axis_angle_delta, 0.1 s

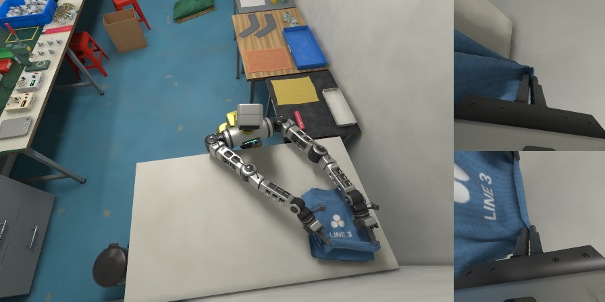R 747 125 914, 89 36 -29, 35 -13 93, 5. L 810 318 911, 93 3 -36, 36 -13 93, 6. Base. Camera 709 -298 1981, -47 11 -88, 31 95 -4

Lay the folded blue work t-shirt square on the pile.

right position: 0.0 0.0 0.0; rotation: -0.93 -0.31 0.21 0.1; gripper: 0.4
left position: 0.0 0.0 0.0; rotation: -0.57 0.03 0.82 0.1; gripper: 0.5
base: 0.0 0.0 0.0
